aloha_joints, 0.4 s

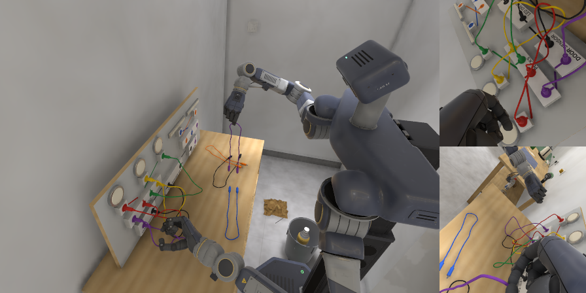R joints 74 91 -65 92 123 -91 -62, 423 -281 333, 15 -1 -99, 7 100 0, 0, tips 18 40 108, 20 52 109, 7 45 63, -10 43 56, -22 42 51. L joints 90 53 -105 110 0 -4 -39, 556 257 235, 96 26 -3, -26 96 1, 11, tips 17 -29 107, 18 -66 108, 6 -43 75, -10 -40 67, -21 -39 60. Torso joints 637. Base. Camera 302 626 878, 16 -79 -59, -98 -21 2
[1.574, 0.922, -1.830, 1.926, 0.004, -0.071, -0.682, 0.11, 0.017, -0.029, 0.107, 0.018, -0.066, 0.108, 0.006, -0.043, 0.075, -0.010, -0.040, 0.067, -0.021, -0.039, 0.060, 1.289, 1.594, -1.136, 1.614, 2.145, -1.581, -1.086, 0.00, 0.018, 0.040, 0.108, 0.020, 0.052, 0.109, 0.007, 0.045, 0.063, -0.010, 0.043, 0.056, -0.022, 0.042, 0.051, 0.637, 0.000, 0.000, 0.000]

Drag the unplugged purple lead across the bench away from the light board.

[1.575, 0.916, -1.834, 1.920, 0.001, -0.066, -0.685, 0.11, 0.017, -0.028, 0.107, 0.017, -0.066, 0.108, 0.006, -0.043, 0.075, -0.010, -0.040, 0.067, -0.021, -0.039, 0.060, 1.450, 1.551, -1.091, 1.732, 2.190, -1.657, -1.114, 0.00, 0.019, 0.051, 0.100, 0.021, 0.041, 0.101, 0.007, 0.045, 0.063, -0.010, 0.042, 0.056, -0.021, 0.042, 0.051, 0.640, 0.000, 0.000, 0.000]
